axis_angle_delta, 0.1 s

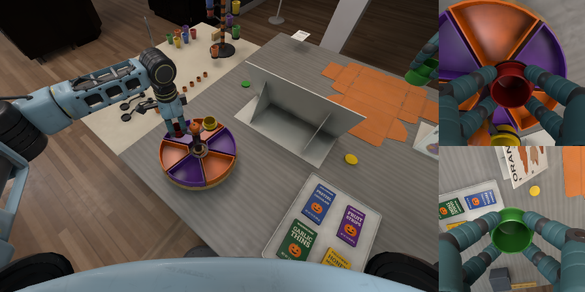R 456 -420 440, 0 0 -100, 57 -82 0, 20, tips 19 -18 130, 19 18 131, -19 18 131, -19 -18 131. L 511 139 175, -1 -1 -100, 94 35 -1, 26, tips 20 20 130, 19 -23 131, -19 -22 131, -19 21 131. Base. Head 0 57. Camera 124 -2 658, 54 0 -84, 0 -100 0

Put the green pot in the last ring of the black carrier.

right position: 0.0 0.0 0.0; gripper: 0.5; thumb: -0.1 1.0 -0.3; index: 0.1 -1.6 -0.6; middle: 0.1 -1.7 -0.7; ring: 0.1 1.6 -0.6
left position: 0.0 0.0 -0.1; gripper: 4.8; thumb: -0.1 1.1 0.1; index: 0.0 -0.9 0.0; middle: 0.0 -0.9 0.0; ring: 0.0 1.0 0.0
head: -0.1 0.0
